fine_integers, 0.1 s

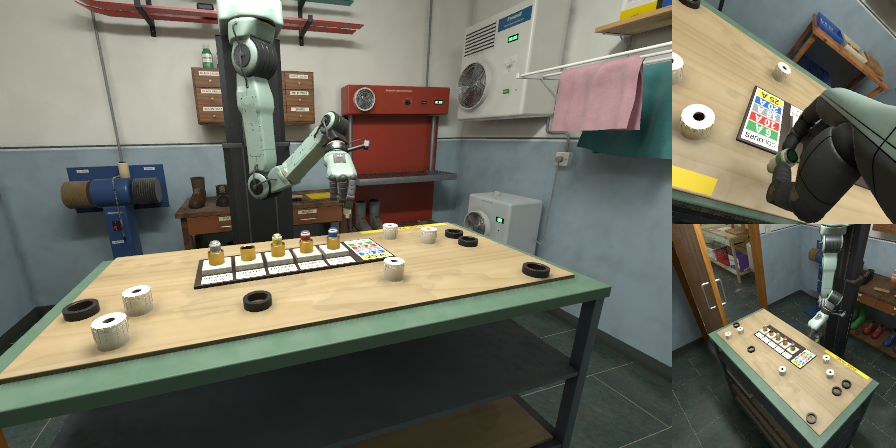R 409 190 96, 0 0 -100, 97 -24 0, 6, tips 23 37 128, 24 73 131, 8 52 80, -13 49 72. Base. Camera 1236 -121 300, -91 31 -27, 32 95 -2
40914,19044,9613,-24703,-19380,-31,636,2253,3689,12817,2389,7268,13086,807,5201,8025,-1329,4856,7187,0,0,0

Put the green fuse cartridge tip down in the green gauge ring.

42010,16507,10705,-24711,-19382,2,0,2237,4126,12687,2489,6690,12838,806,5187,7730,-1329,4955,6975,-10,0,-1
